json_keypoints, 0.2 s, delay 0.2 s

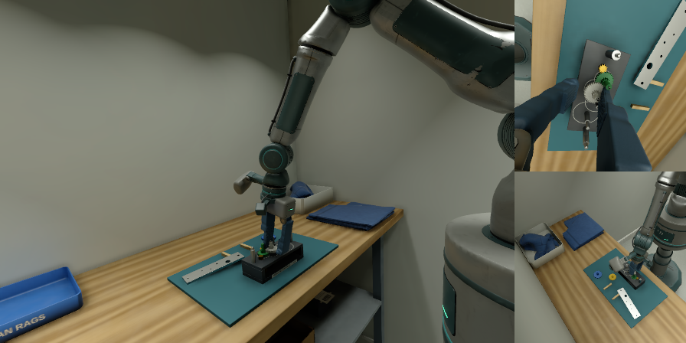R 563 42 81, 19 -3 -98, 97 -14 20, 36. Base. Camera 178 582 370, 60 -79 -13, -80 -59 -8
{"arm": {"points": [540.0, 45.8, 198.4, 536.1, 45.7, 75.3, 590.2, 37.6, 86.2]}, "base": [0.0, 0.0, 0.000]}

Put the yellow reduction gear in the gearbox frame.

{"arm": {"points": [547.5, 40.2, 226.2, 542.5, 40.4, 103.1, 596.7, 32.4, 113.5]}, "base": [-0.1, 0.1, 0.000]}
